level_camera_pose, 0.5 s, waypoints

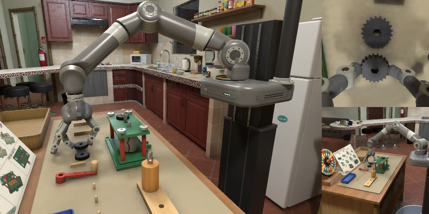R -329 361 768, 1 100 0, -92 1 -40, 44, tips 0 -36 175, 30 98 175, 0 32 177, -30 94 177. Base. Camera 412, 0 26 96, 100 0 0
R418590442501600500408501460044t500500500i500500500m500500500r500500500 B500500500

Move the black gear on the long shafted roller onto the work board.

R418594442500600500408500461046t500498500m500502500
